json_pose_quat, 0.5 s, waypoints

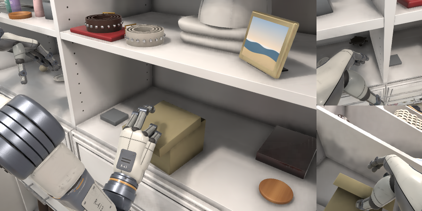R 351 -405 123, 96 25 -12, 12 3 99, 80, tips 15 -1 124, 24 94 125, 6 94 125, -10 40 66, -22 40 59. L 319 -28 181, 9 -46 -88, -99 -15 -3, 96, tips 15 12 123, 21 -106 124, 4 -106 125, -13 -107 122, -28 -104 102. Camera -56 -760 481, 69 54 -48, 62 -79 0
{"right": {"position": [0.351, -0.405, 0.123], "rotation": [0.404, 0.459, 0.593, 0.524], "gripper": 0.080, "thumb": [0.015, -0.001, 0.124], "index": [0.024, 0.094, 0.125], "middle": [0.006, 0.094, 0.125], "ring": [-0.010, 0.040, 0.066], "little": [-0.022, 0.040, 0.059]}, "left": {"position": [0.319, -0.028, 0.181], "rotation": [0.149, 0.733, -0.635, 0.192], "gripper": 0.096, "thumb": [0.015, 0.012, 0.123], "index": [0.021, -0.106, 0.124], "middle": [0.004, -0.106, 0.125], "ring": [-0.013, -0.107, 0.122], "little": [-0.028, -0.104, 0.102]}}

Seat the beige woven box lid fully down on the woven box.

{"right": {"position": [0.355, -0.404, 0.104], "rotation": [0.372, 0.486, 0.627, 0.483], "little": [-0.021, 0.040, 0.059]}}
